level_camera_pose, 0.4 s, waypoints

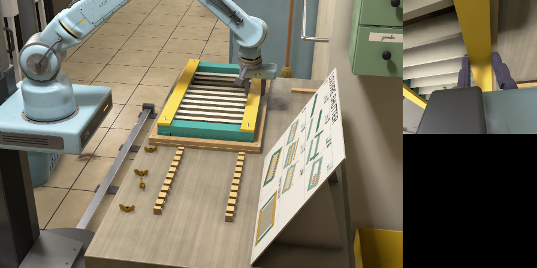R 144 705 1587, 2 98 17, 99 0 -16, 35. Base. Camera 773, 0 47 88, 100 0 0
R536676647502598517599500484035 B500500500

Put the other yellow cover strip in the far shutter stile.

R536677647502598517599500484045
